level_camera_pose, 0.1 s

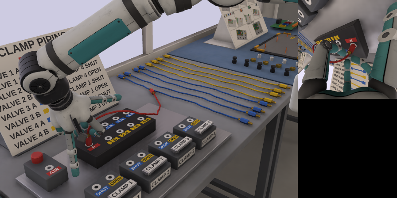R -162 471 751, 26 85 46, -87 0 49, 19, tips 0 -17 133, 113 -37 129, 10 14 132, -10 14 132, -112 -36 130. Base. Camera 558, 0 45 89, 100 1 0
R460618438526585546413500549019t500500500i500500500m500500500r500500500l500500500 B500500500

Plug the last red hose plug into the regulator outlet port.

R459615438526585546413500549019r500501501l499499499
